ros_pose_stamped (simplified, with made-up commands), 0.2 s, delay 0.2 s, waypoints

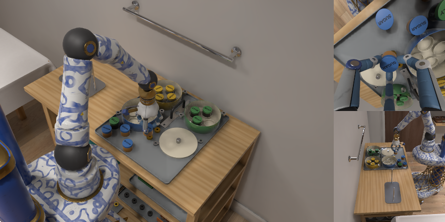R 422 2 100, 0 -2 -100, 87 49 -1, 38, tips 0 -27 146, 23 13 145, -23 13 146. Base. Camera -269 -582 1121, 57 41 -71, 62 -78 5
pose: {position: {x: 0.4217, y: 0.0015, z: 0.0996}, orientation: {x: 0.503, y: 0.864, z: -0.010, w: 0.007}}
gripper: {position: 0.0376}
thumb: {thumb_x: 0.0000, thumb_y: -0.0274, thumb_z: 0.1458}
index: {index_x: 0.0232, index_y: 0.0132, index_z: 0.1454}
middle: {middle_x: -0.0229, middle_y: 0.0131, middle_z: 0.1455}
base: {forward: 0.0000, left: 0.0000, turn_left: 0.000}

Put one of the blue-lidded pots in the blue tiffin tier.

pose: {position: {x: 0.4874, y: 0.0634, z: 0.1260}, orientation: {x: 0.499, y: 0.866, z: -0.035, w: 0.021}}
gripper: {position: 0.0230}
thumb: {thumb_x: 0.0000, thumb_y: -0.0171, thumb_z: 0.1422}
index: {index_x: 0.0116, index_y: 0.0066, index_z: 0.1402}
middle: {middle_x: -0.0107, middle_y: 0.0063, middle_z: 0.1404}
base: {forward: 0.0003, left: -0.0005, turn_left: 0.000}
